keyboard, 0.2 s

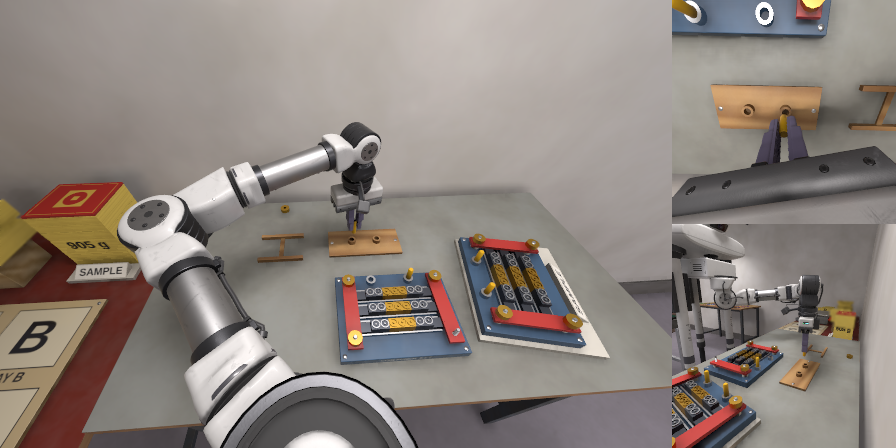R 47 464 460, 0 100 1, -95 1 -31, 11. Base. Camera 552, 0 71 70, 100 0 0

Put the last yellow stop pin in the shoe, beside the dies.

> d10 r23 s36 e4 x3
